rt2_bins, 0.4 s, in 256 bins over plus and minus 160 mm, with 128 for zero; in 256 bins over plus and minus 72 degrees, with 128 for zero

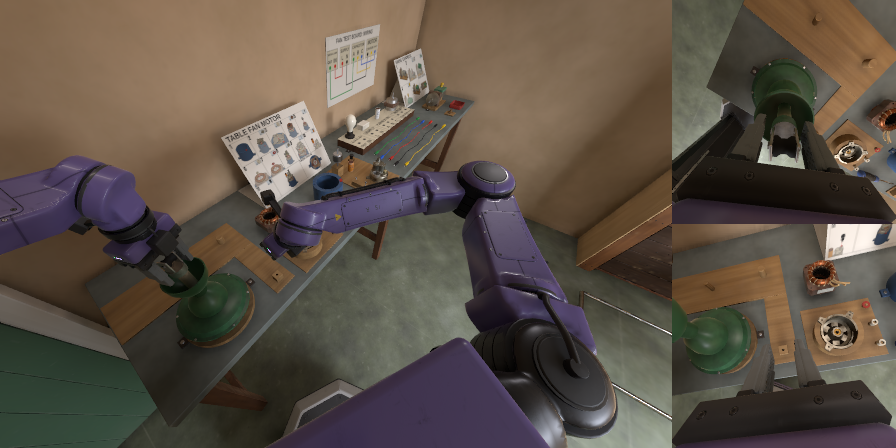R 492 -30 967, 52 26 -82, 46 -89 0, 30. L 480 176 1021, 0 1 -100, 79 -61 -1, 50. Base. Camera 121 -32 1432, 60 -27 -75, -41 -91 0

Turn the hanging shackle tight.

0 128 128 128 128 128 128 173 127 128 128 127 127 209 119 128 128 128
